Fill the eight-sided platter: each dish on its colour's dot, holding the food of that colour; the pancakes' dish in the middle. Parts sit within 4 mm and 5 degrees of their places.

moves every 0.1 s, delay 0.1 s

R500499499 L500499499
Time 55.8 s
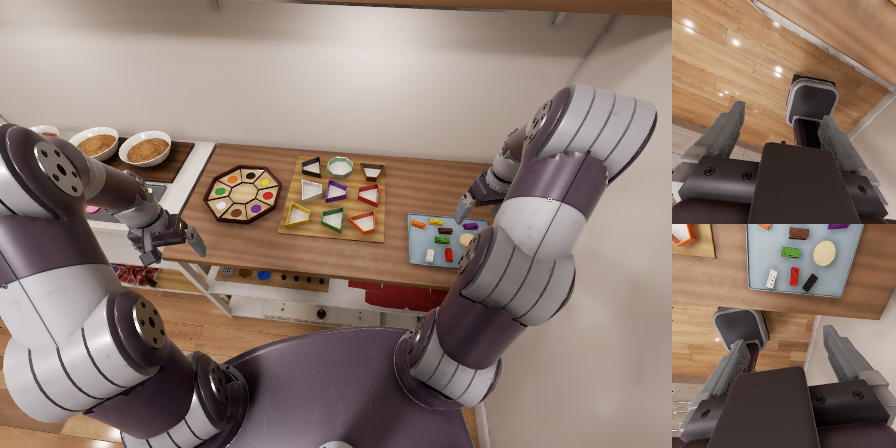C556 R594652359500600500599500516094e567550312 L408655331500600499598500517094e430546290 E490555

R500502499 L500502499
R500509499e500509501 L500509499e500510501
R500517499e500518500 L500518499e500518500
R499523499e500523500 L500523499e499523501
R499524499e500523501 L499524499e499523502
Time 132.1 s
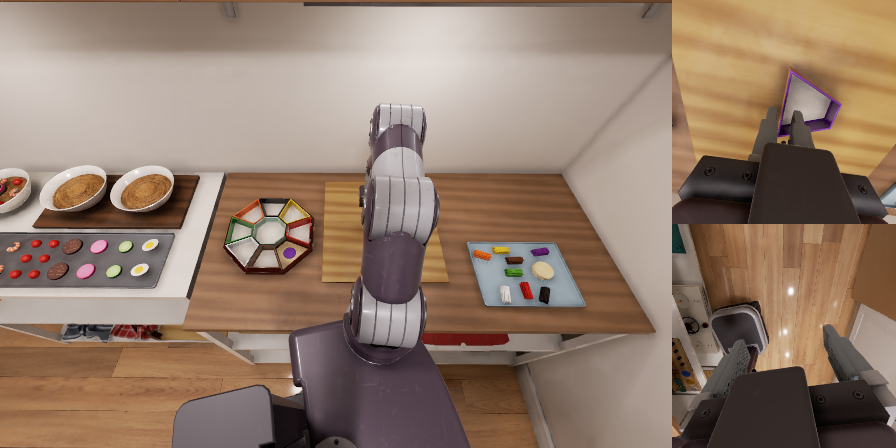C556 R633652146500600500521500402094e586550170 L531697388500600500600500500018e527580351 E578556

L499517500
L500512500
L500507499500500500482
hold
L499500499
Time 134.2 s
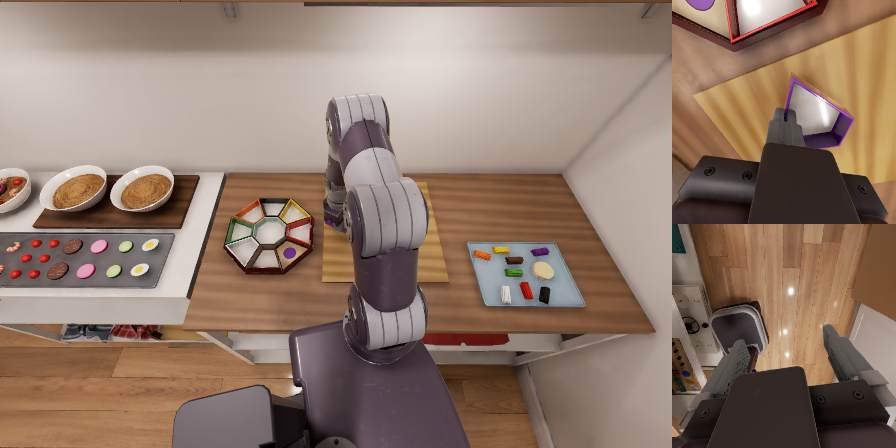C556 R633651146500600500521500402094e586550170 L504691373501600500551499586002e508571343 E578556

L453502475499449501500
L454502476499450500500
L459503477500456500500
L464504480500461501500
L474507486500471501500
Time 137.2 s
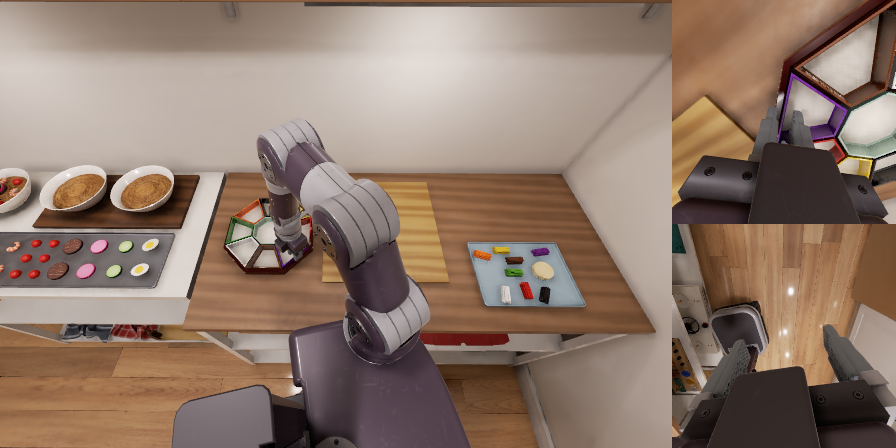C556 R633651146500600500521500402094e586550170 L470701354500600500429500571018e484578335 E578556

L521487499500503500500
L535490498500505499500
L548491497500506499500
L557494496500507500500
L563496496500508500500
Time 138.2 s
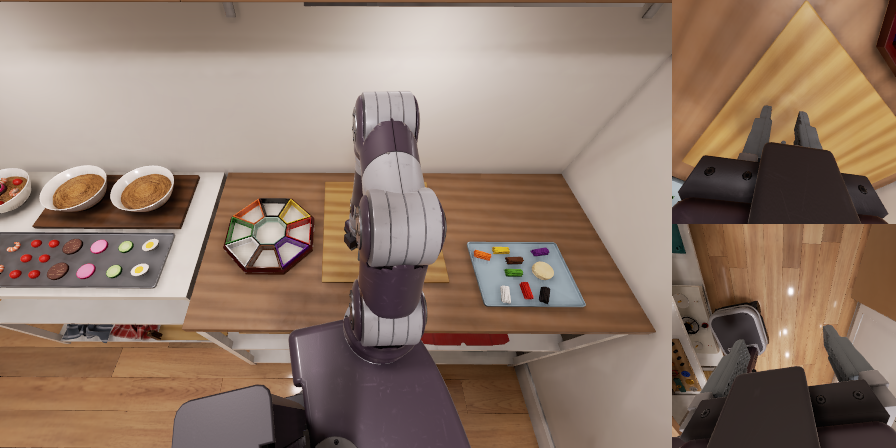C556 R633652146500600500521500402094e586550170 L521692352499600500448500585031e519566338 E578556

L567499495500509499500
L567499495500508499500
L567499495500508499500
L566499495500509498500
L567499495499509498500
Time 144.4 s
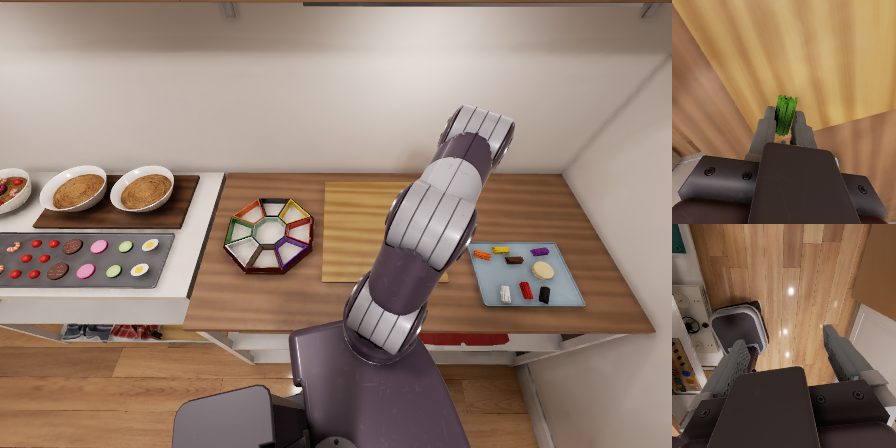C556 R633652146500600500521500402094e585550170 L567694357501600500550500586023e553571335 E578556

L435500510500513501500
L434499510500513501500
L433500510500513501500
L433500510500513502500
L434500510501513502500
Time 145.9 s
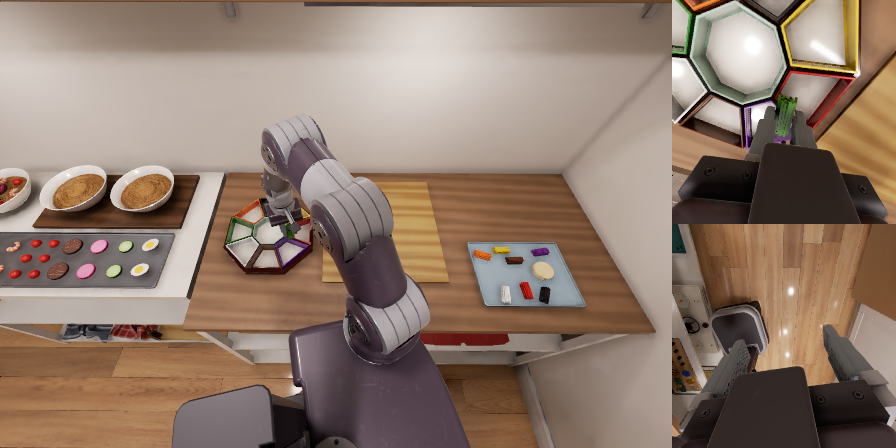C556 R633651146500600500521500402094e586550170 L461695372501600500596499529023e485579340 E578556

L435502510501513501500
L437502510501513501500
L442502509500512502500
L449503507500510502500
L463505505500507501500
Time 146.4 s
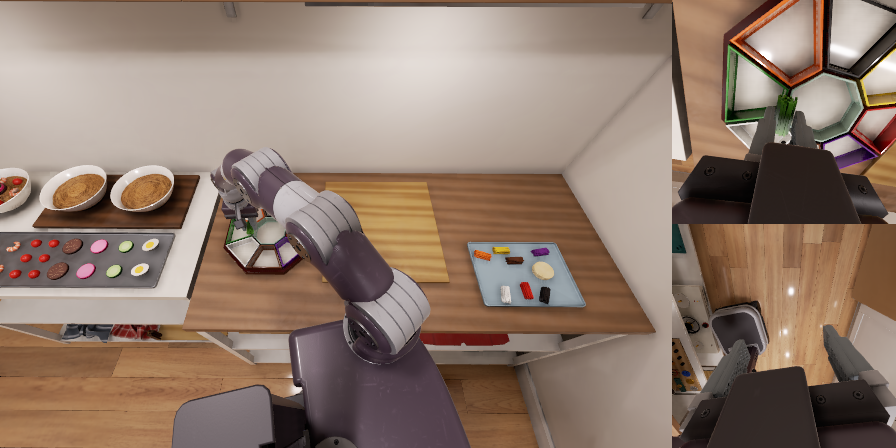C556 R633651146500600500521500402094e586550170 L429697377501600500600499507023e469595339 E578556

L476505503501505501500
L488503502
hold
L500499500
hold
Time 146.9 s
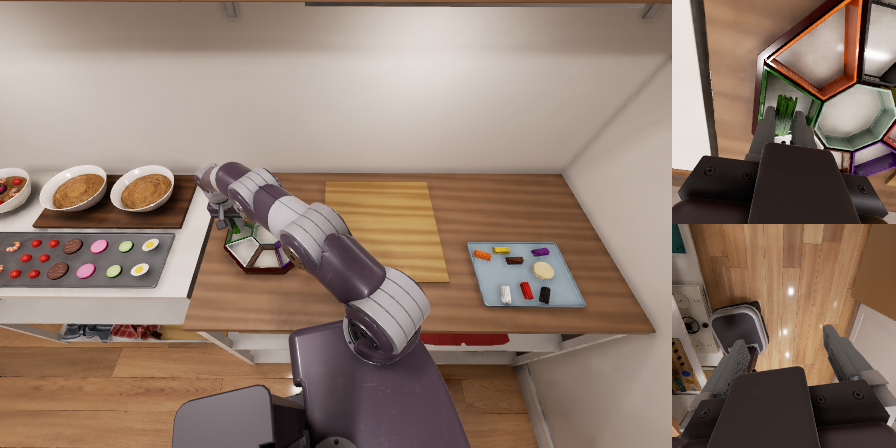C556 R633651146500600500521500402094e586550170 L420699379501600500600499501023e464607338 E578556

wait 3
L501499499
hold
hold
L501498500
hold
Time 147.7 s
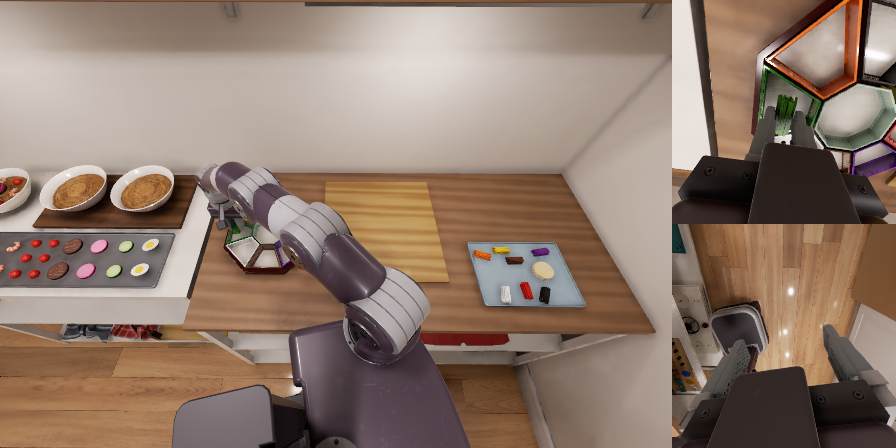C556 R633651146500600500521500402094e586550170 L420699379501600500600499501023e464607338 E578556

L501502500
L502509500499501500500
L502514500
L501518500500500501500
L500516500
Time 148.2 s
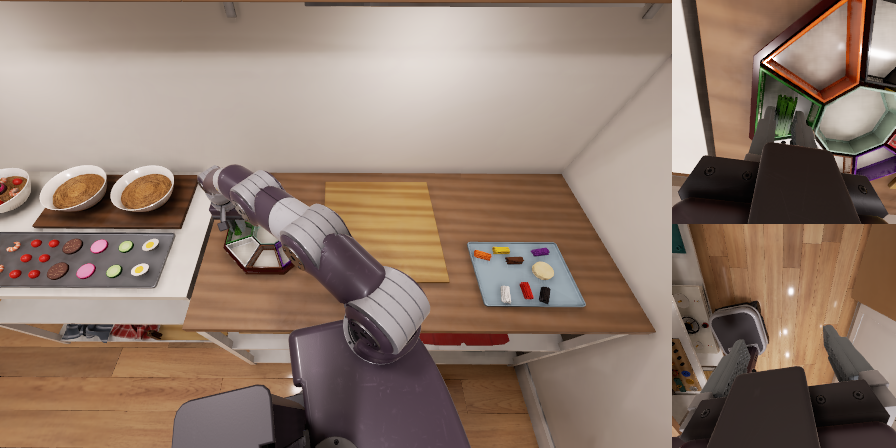C556 R633651146500600500521500402094e586550170 L420702379501600499600499500023e464610338 E578556

L501512499
L501507499
L500505499
Re500500499 L500503500500500500510e498501501
hold
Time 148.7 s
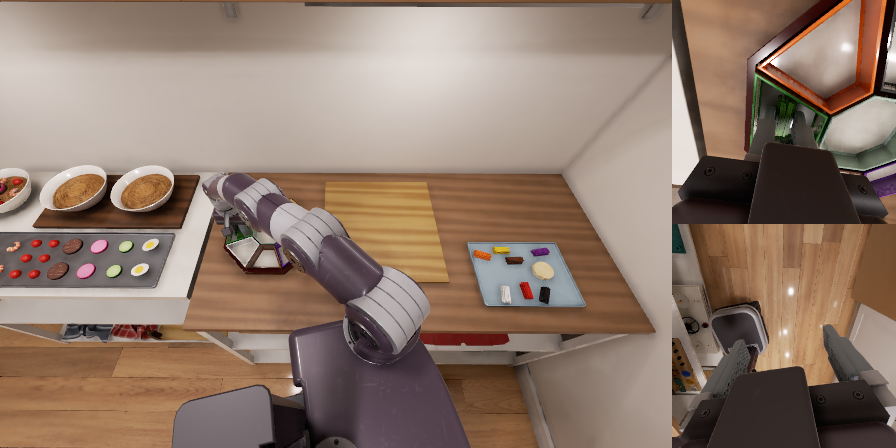C556 R633652146500600500521500402094e586550171 L420708379500600500600500500023e464616339 E578556

hold
L500500500
L501495499
L501487499
L501479499
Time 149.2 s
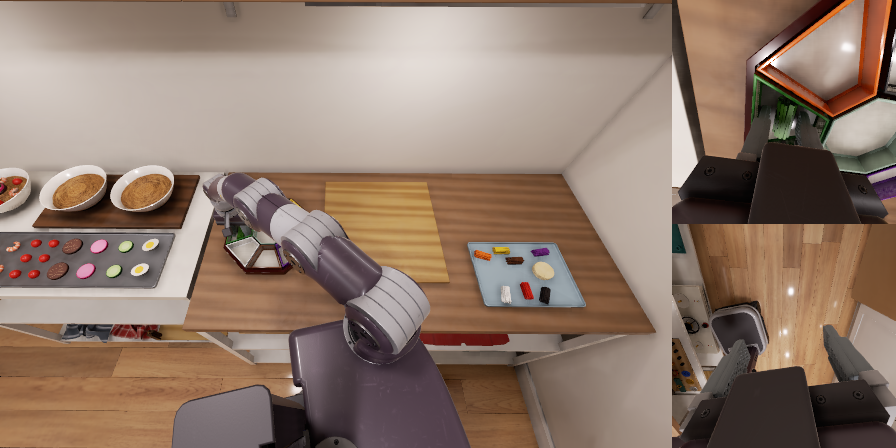C556 R633651146500600500521500402094e586550170 L420708379500600499600500500033e464615339 E578556

L501473499
L506476498500500500503
L515485497500501500500
L528492494500502500500
L541495491500503499500
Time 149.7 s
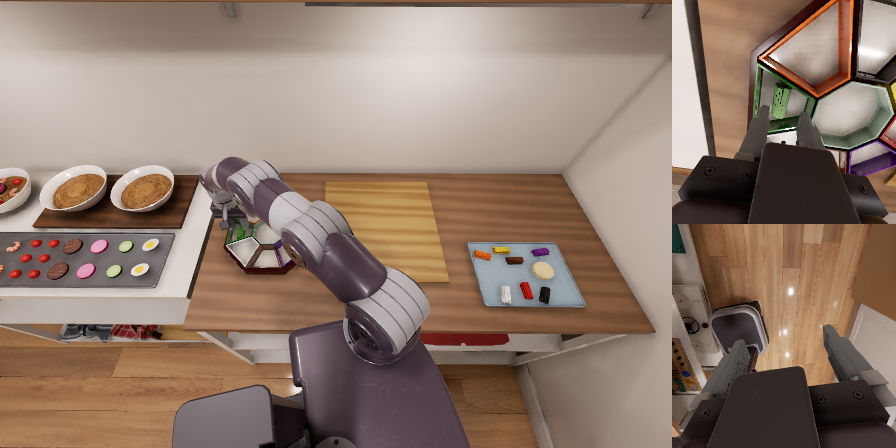C556 R633651146500600500521500402094e586550170 L423698378500600500600500500036e465601339 E578556

L553496488500503499500
L560496486499503500500
L564497485499504500500
L565498485500504499500
L566498485500504499500
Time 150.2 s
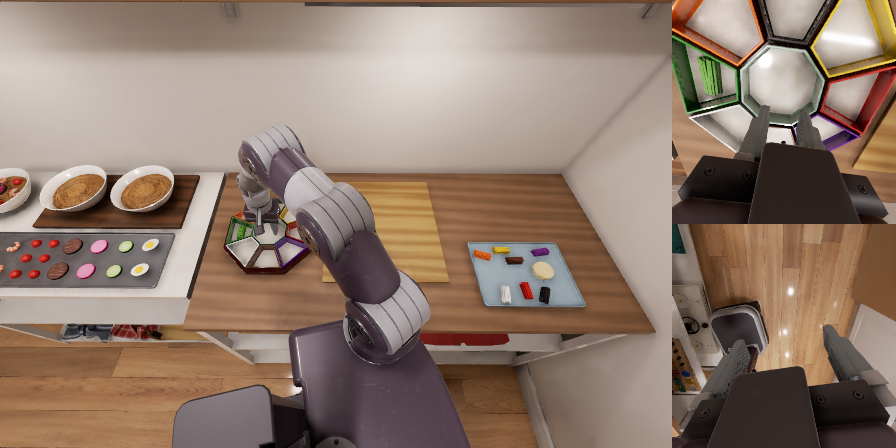C556 R633651146500600500521500402094e586550170 L447696373499600500600501495036e477582340 E578556

L566498485499504499500
L565498485499504499500
L565499485500504499500
L566499485500504499500
L566499485500504499500
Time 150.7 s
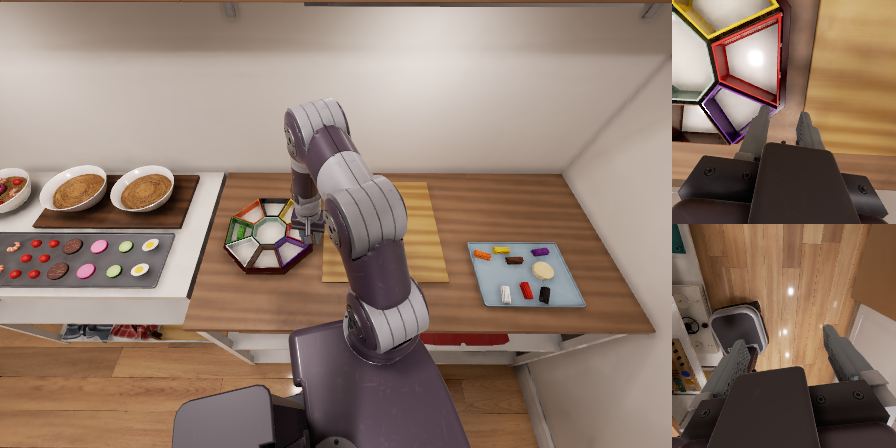C556 R633651146500600500521499402094e586550170 L485695365499600500599501486036e496572342 E578556

L565499486500504498500
L565500486499504498500
L565500485499504499500
L566500485500504499500
L566499486500504499500
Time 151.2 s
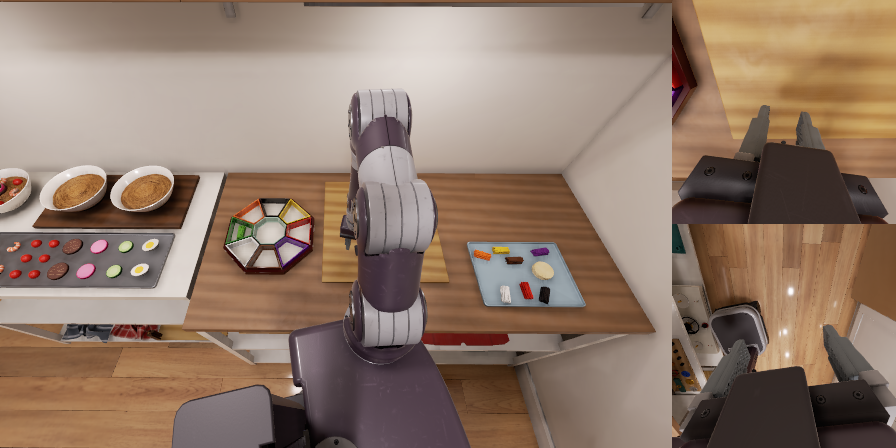C556 R633652146500600500521500402094e586550170 L520695357499600499598501479036e521569344 E578556

L566499486500504499500
L566499486500504499500e553502483
L566499486500503500500e550503479
L566499486500504500500e547504477
L566500485500504499500e544506479
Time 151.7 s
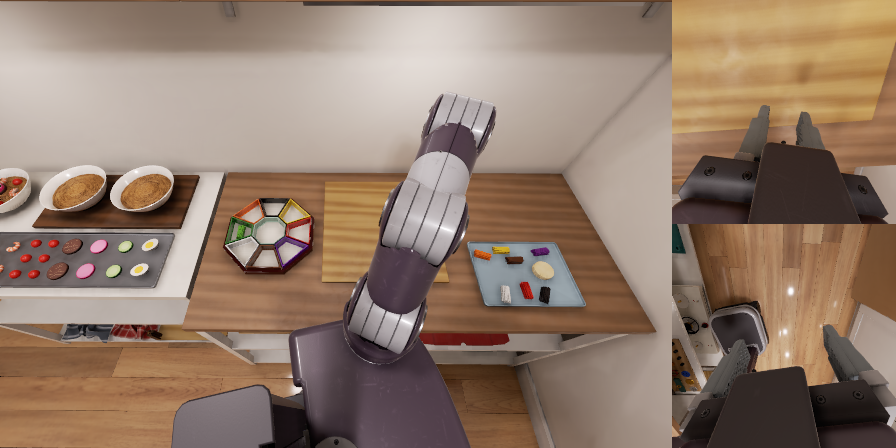C556 R633651146500600500521500402094e585549170 L555695349499600500596501472036e549568337 E578556

L566501485499504498500e540507480
L566500485499504498500e537509479
Re500500500 L566500485499504498500e534511478
L566500485500504499500
L565501485500504499500
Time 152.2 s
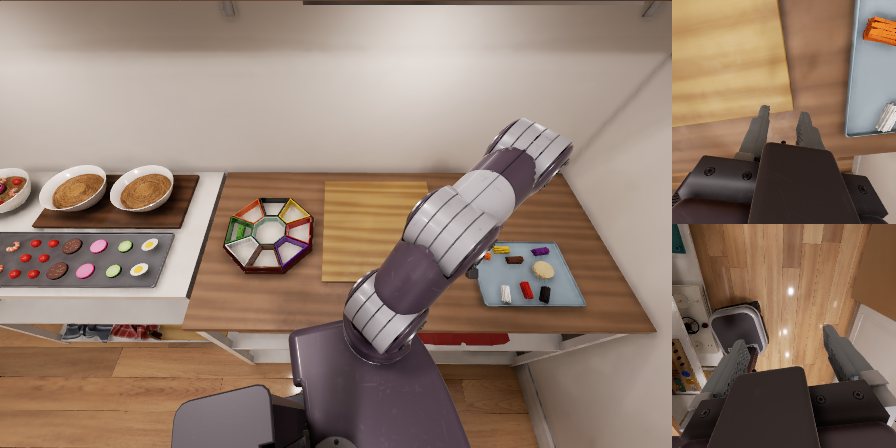C556 R633651146500600500521500402094e585549171 L589695342499600500594501465036e570572325 E578556

L565501485499504498500
L566501485499504498500
L566501485500504499500
L565501485500504499500
L565501486499504499500
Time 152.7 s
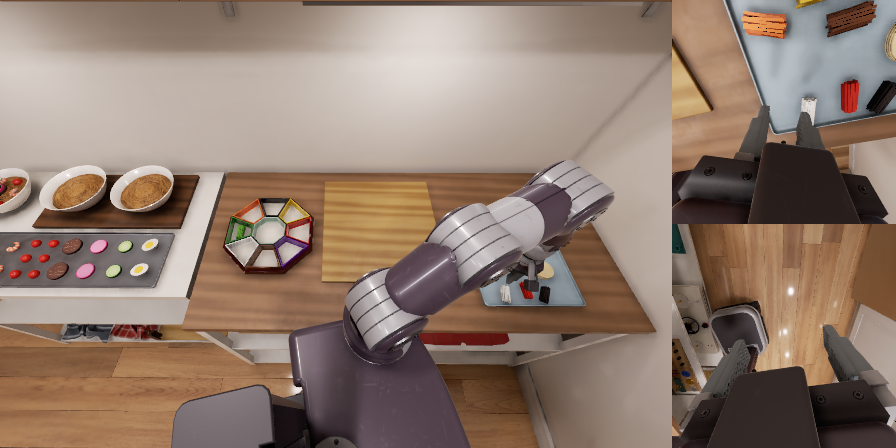C556 R633651146500600500521500402094e585549171 L620696335499600500591501459036e586583316 E578556

L561502486500503498500
L554503487500503497500
L544503490501503495500
L530504493501502494500
L517504496501501495500
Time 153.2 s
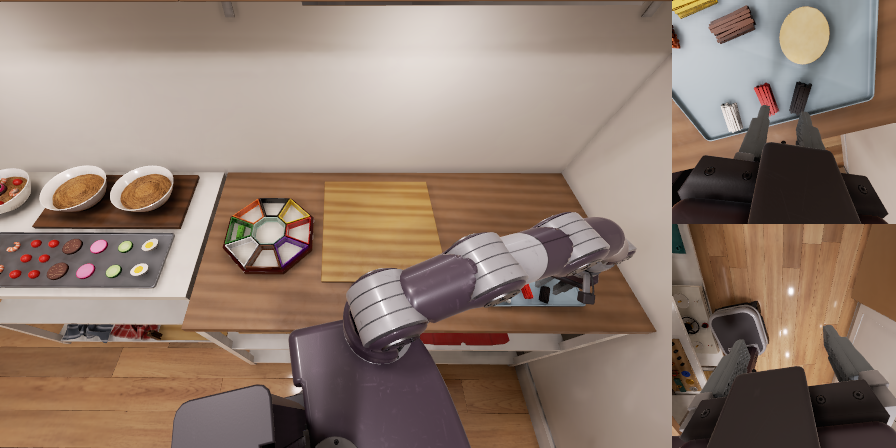C556 R633651146500600500521500402094e584549171 L654697328501600501588499453036e596605309 E578556

hold
hold
hold
L500499500500500499500
L500501500500500499497
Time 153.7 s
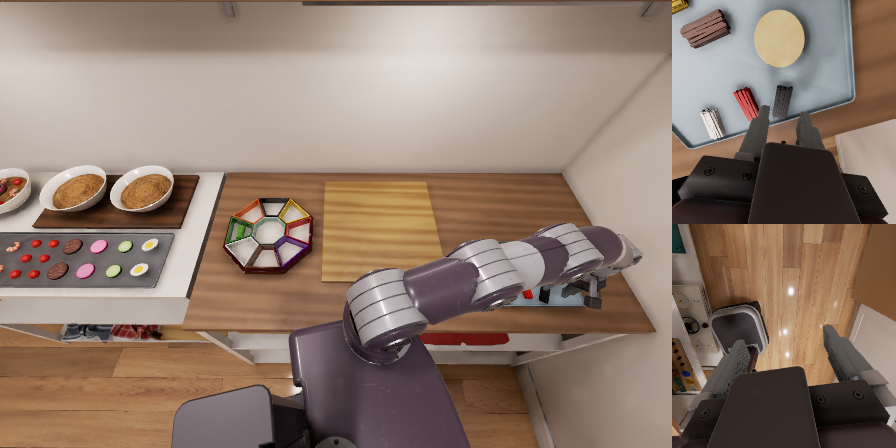C556 R633651146500600500520500402094e585549171 L658699327505600501588496452036e597609308 E578556

L499511500
L498520501500501499497
L499521501
L499517501
L499512500
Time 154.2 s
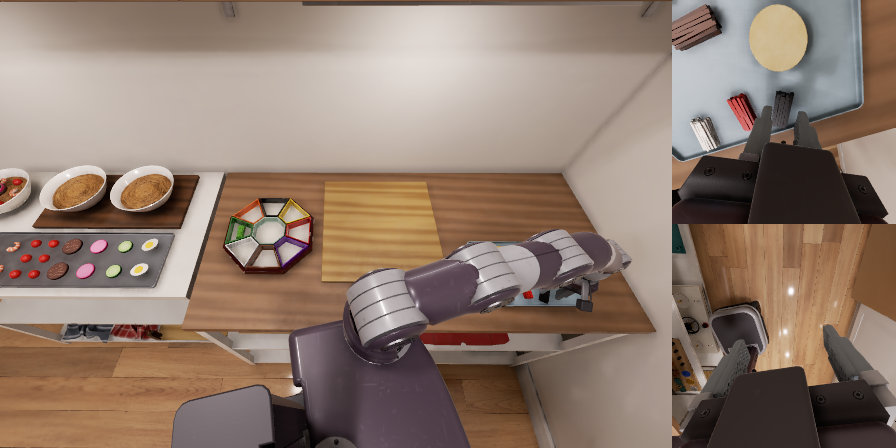C556 R633651146500600500521500402094e585549171 L659706327506600501587495451030e596615308 E578556

L499507500501500499497
L499503500
L499500500500500500497
hold
L499499500500500500497
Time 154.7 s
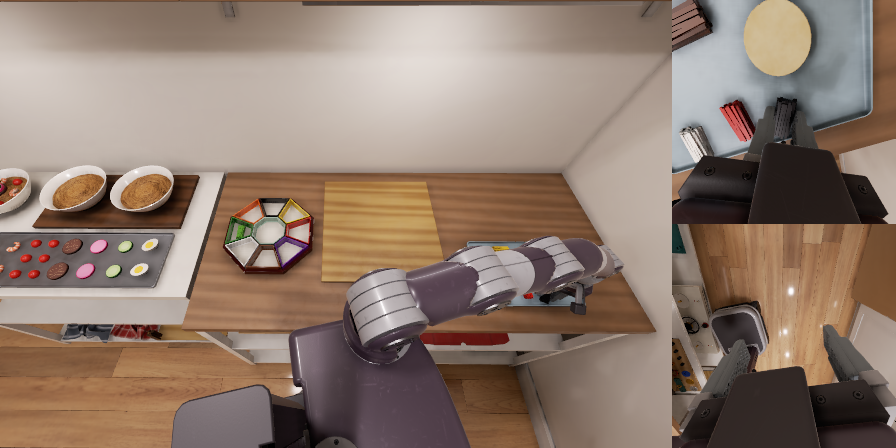C556 R633651146500600500521500402094e585549171 L659710327507600502587495451024e596619308 E578556

L498499500
L498498500
L498494500500500500497
L499489500
L499484500
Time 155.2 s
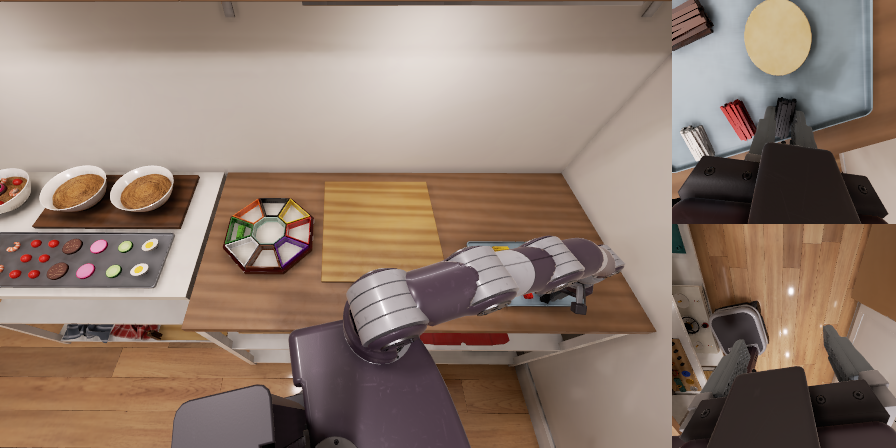C556 R633651146500600500521500402094e585549171 L659709327507600502587495451022e596618308 E578556

L496481501
L489479504499501503500
L479480507498502505500
L466483512499504504500
L454485517499507503500
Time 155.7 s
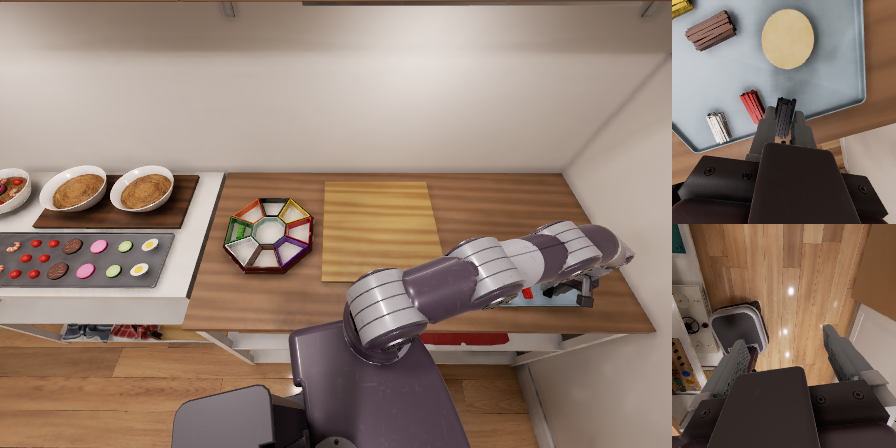C556 R633651146500600500521500402094e584549171 L654700328503600501587498450022e596606309 E578556

L445490521499508502500
L440495523500508501500
L438497523501509501500
L437498523500509501500
L438499523500509501500
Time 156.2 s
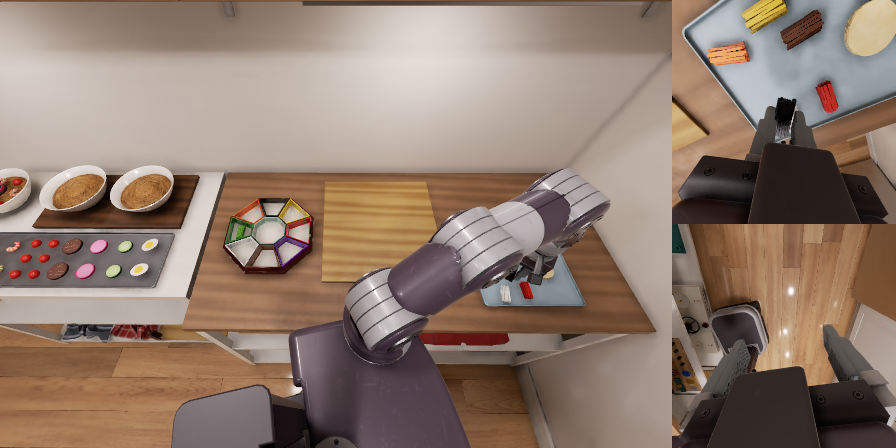C556 R633651146500600500520500402094e585549170 L626695338502600500578499438022e585584318 E578556

L437499524500509501500
L437498524501508501500
L437499524501508501500
L437499523500509501500
L438499523500509501500
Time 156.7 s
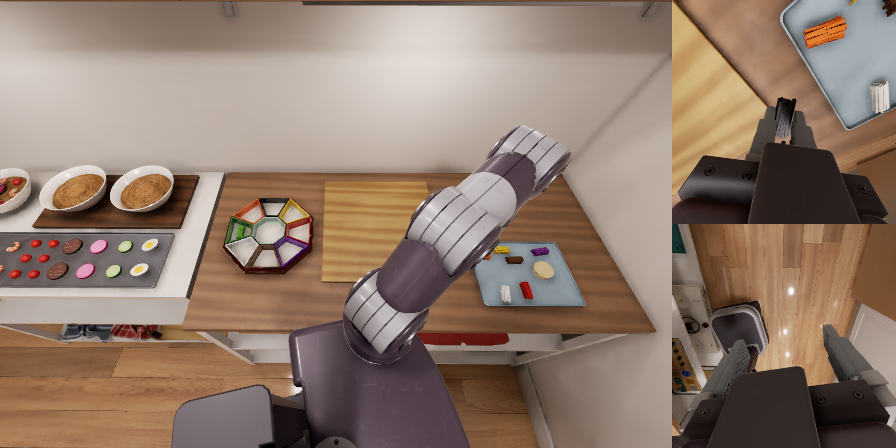C556 R633651146500600500521500402094e585549170 L593695351502600500568499426022e569575329 E578556

L437500524501509501500
L437500524501509502500
L437500523501509502500
L437500523500508501500
L437500523500508501500
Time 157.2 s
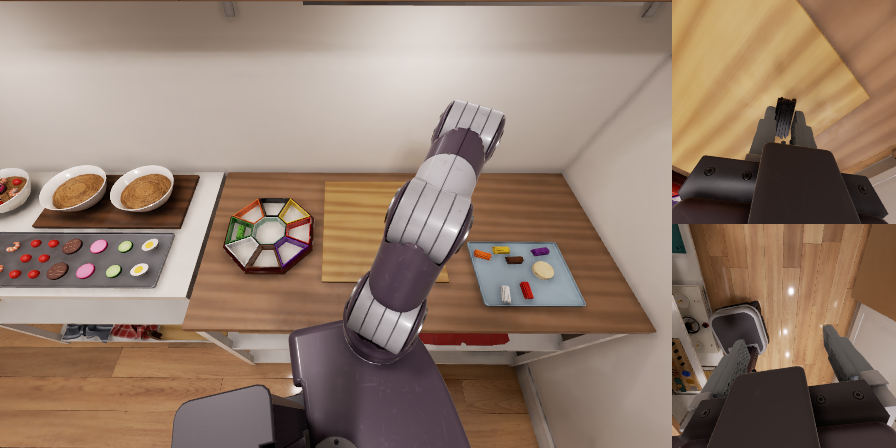C556 R633651146500600500521500402094e585549170 L561694362501600500554499416022e549572340 E578556

L436500524501509501500
L437501524501509501500
L437501523501509501500
L436501523501509502500
L436501523500509502500
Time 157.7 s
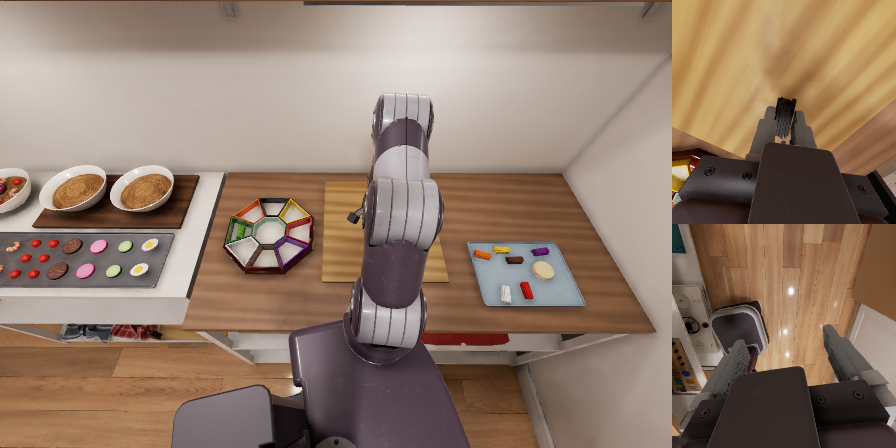C556 R633651146500600500521500402094e585549170 L528695375502600500540499408022e525573347 E578556

L437501523500508501500
L437501523501508501500
L437501523501509501500
L437501523500509501500
L437501523500509502500
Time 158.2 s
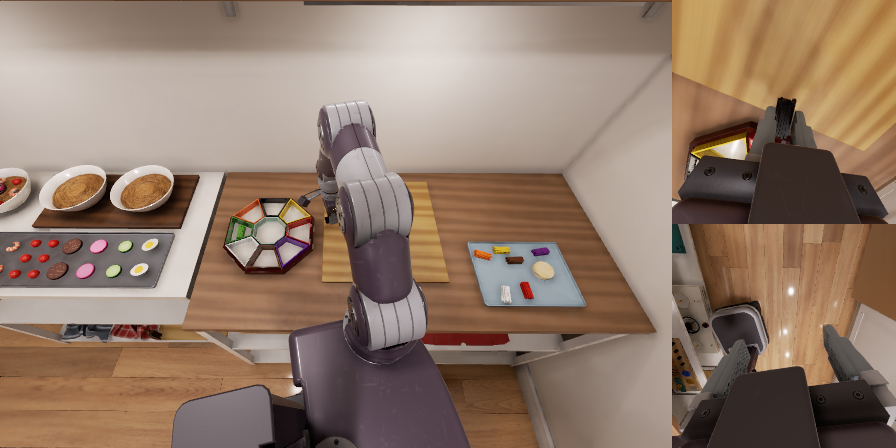C556 R633651146500600500521500402094e586549170 L495696386502600500525499403022e504579350 E578556

L437502523501509502500
L437502523501509501500
L439502522501508501500
L445503520501508501500
L452503517501507501500
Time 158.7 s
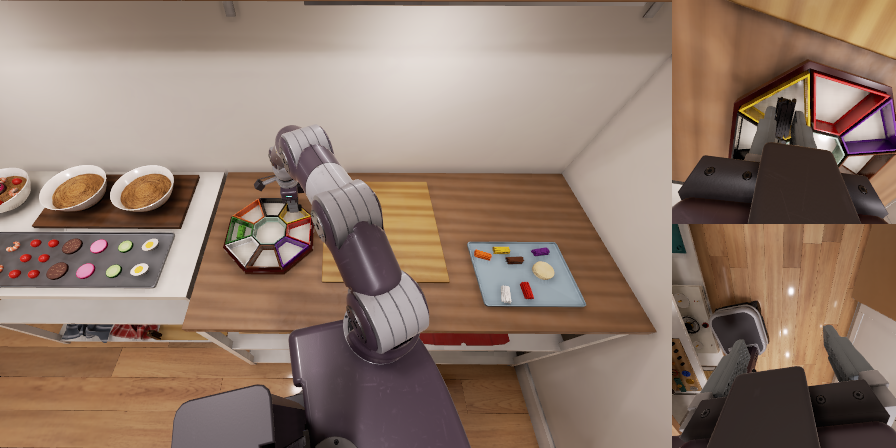C556 R633651146500600500521500402094e586549170 L462697399502600499509499400022e486595352 E578556

L464504512502505502500
L476505508503503502500e490522500
L488503504502502502500e494509500
Le498502500
hold
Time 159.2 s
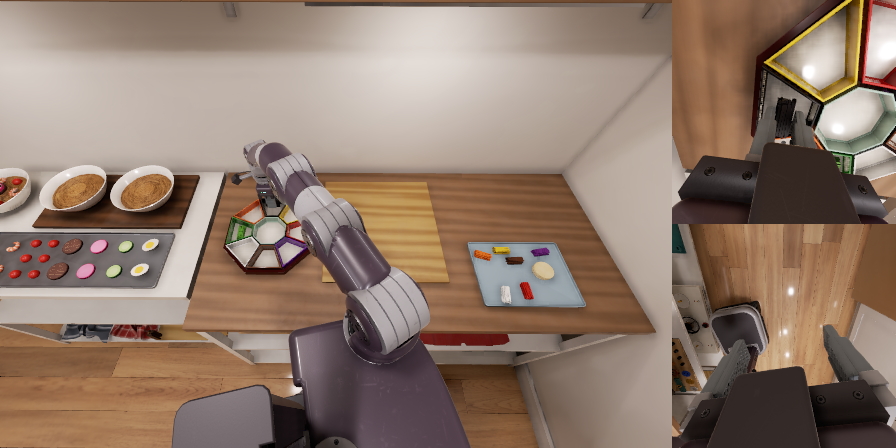C556 R633651146500600500521500402094e586550170 L446700404500600501500501400022e479610352 E578556

hold
L500504499500499501500
L500509499
L500514499
L500516499
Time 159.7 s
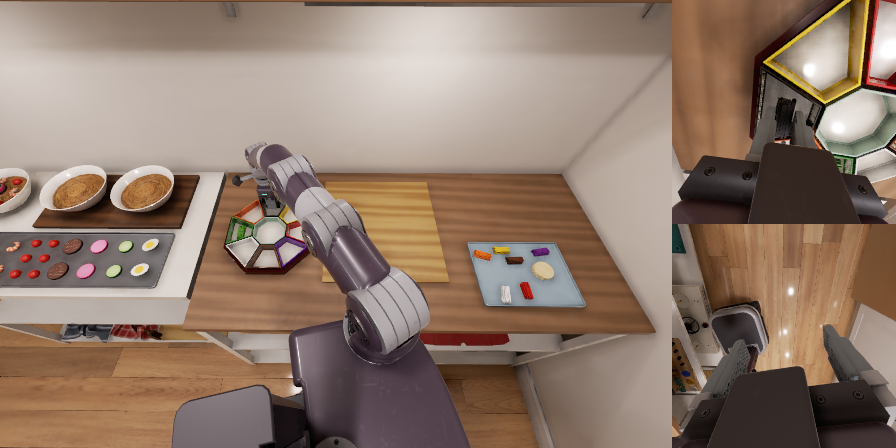C556 R633651146500600500521500402094e586550170 L446701404499600501501501400022e479612352 E578556

L500514499501500501500
L500510500
L500506500
L501504499500500500510
hold
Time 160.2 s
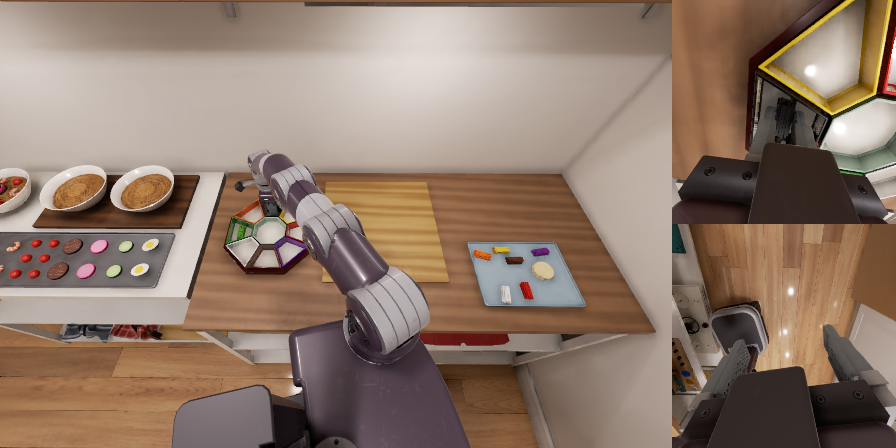C556 R633651146500600500521500402094e586550170 L445708405498600502501502400022e479618352 E578556

L501503499
hold
hold
hold
hold
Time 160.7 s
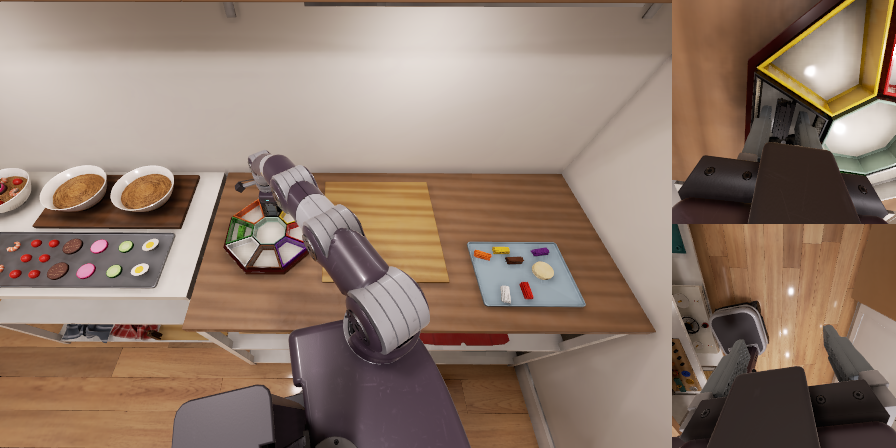C556 R633651146500600500521500402094e586550170 L445708405498600502501502400032e479619352 E578556

hold
L500497499
L500491499
L500483499
L501476499
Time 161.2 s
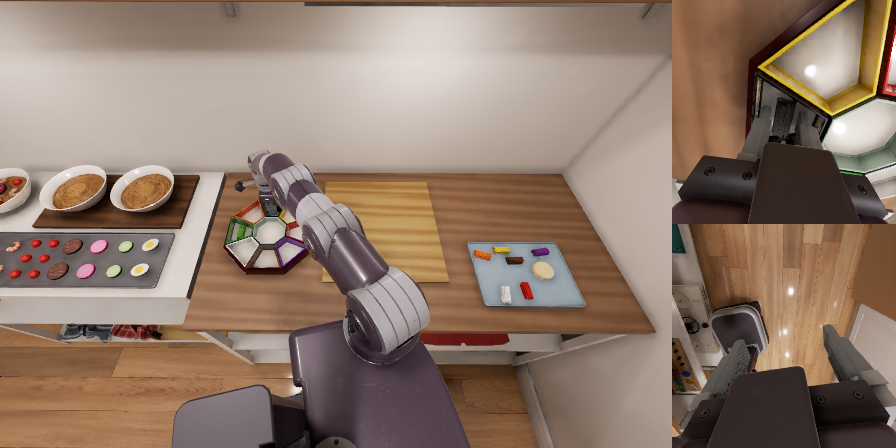C556 R633651146500600500521500402094e586550170 L445707404498600502501502400032e479617352 E578556

L502473499
L510480497499500499500
L521488494498500498500
L535494491
L548495488
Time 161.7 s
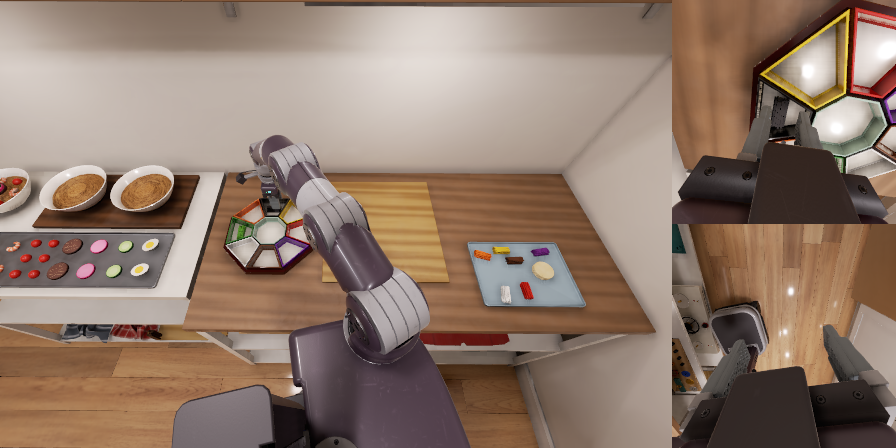C556 R633651146500600500521500402094e586550170 L450698403499600501501501400032e481604353 E578556

L558496485
Re500501500 L563496483e531464505
L565497483499499499500
L566498484
L565498484
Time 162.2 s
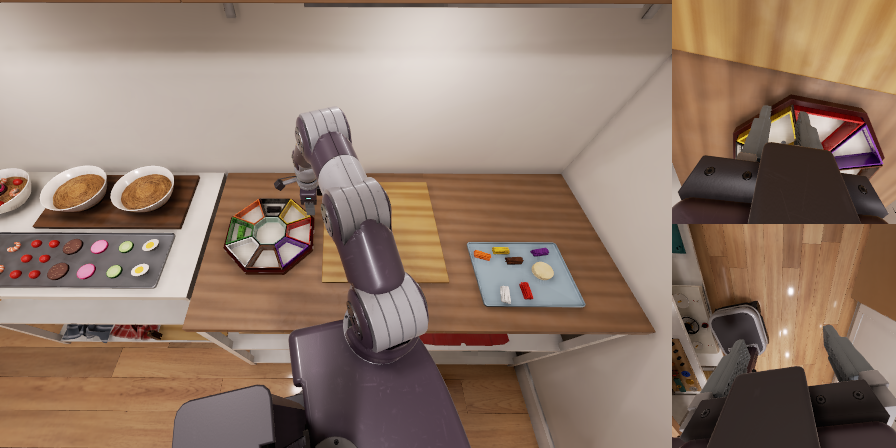C556 R633652146500600500521500402094e586550170 L480696396499600500501500400032e496585355 E578556

L565498483
L565498483
L565499483500499499500
L566499483
L565499484
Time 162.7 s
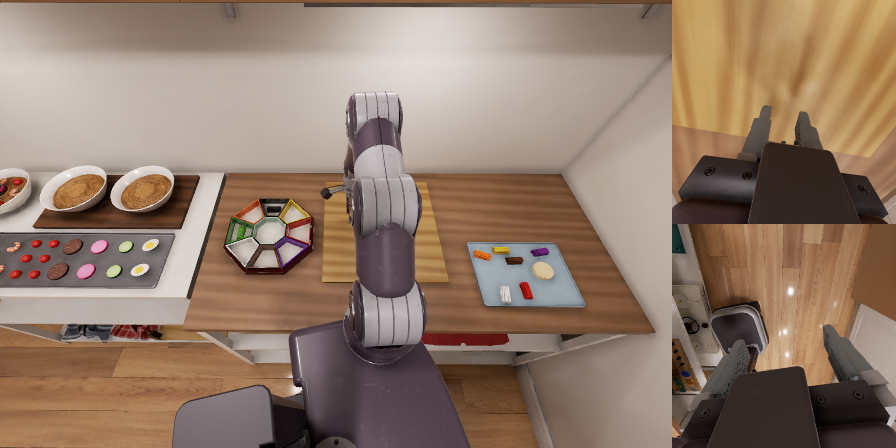C556 R633652146500600500521499402094e586550170 L518696387499600500503500400032e517576355 E578556

L566500483
L566500484
L565500484
L566499483
L565500483
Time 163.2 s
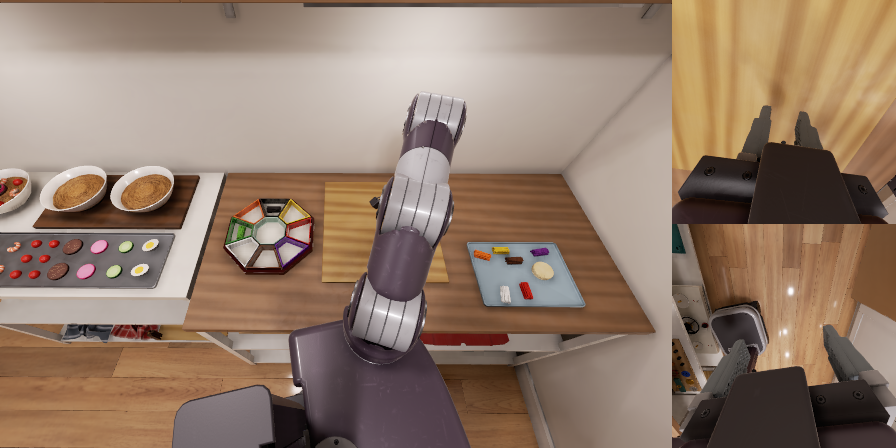C556 R633652146500600500521500402094e585550170 L553696378499600500503500400032e541575350 E578556

L566501483
L566501484500499499500
L565500484
L565500484
L566501483499500498500
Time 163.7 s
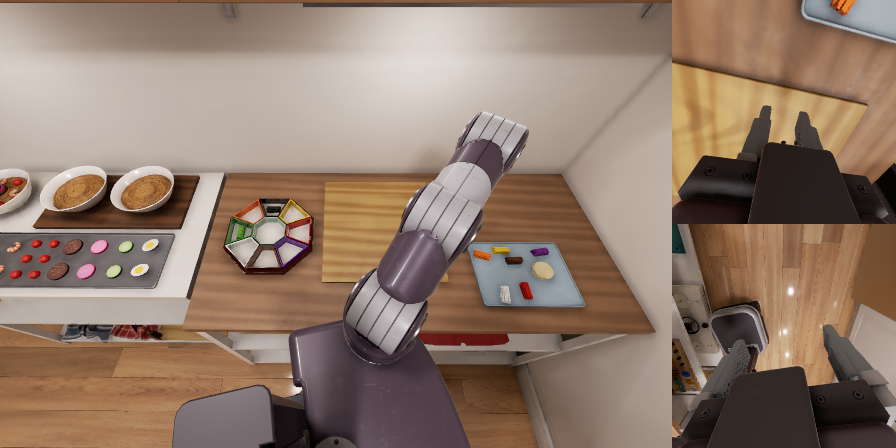C556 R633652146500600500521500402094e585550170 L588696370498600501503501400032e563579341 E578556

L566501484
L566502483
L565502483
L564502484
L558502486
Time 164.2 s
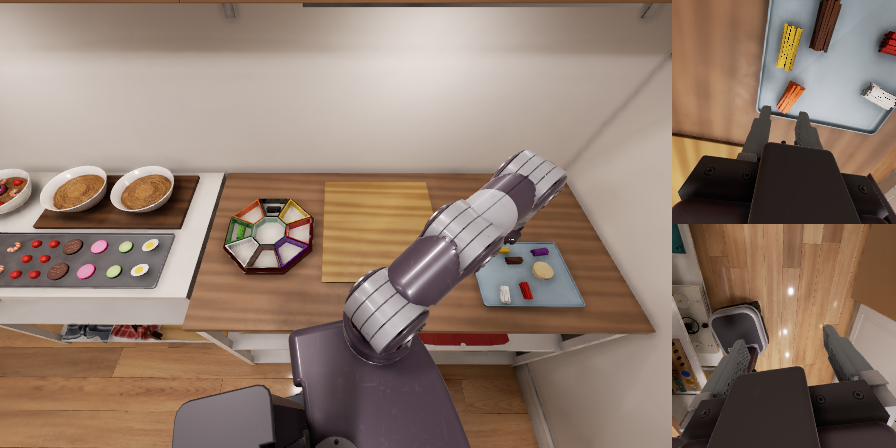C556 R633652146500600500521500402094e585550170 L623697361499600500504500400032e581590332 E578556

L550503487
L537505490501499498500
L524506494502499496500
L511503498
L503500499
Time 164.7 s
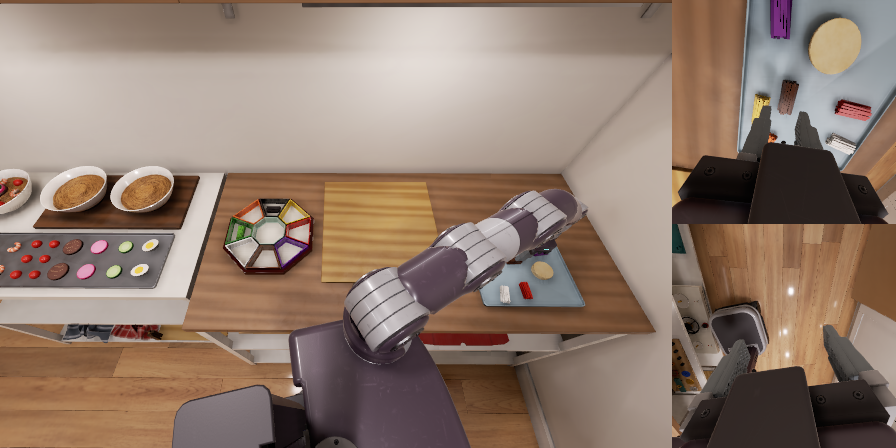C556 R633652146500600500521500402094e584550170 L643700356501600502505502400032e589608325 E578556

L500499500
hold
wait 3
L498499500
L497499500
hold
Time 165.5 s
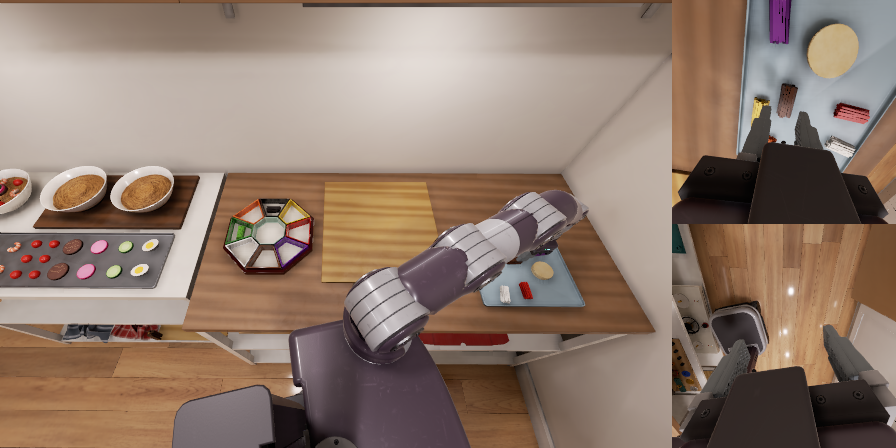C556 R633652146500600500521500402094e585550170 L644700356502600502505502400032e590609325 E578556

L499499500
hold
hold
L502509497500502499500
L505518495500503498500
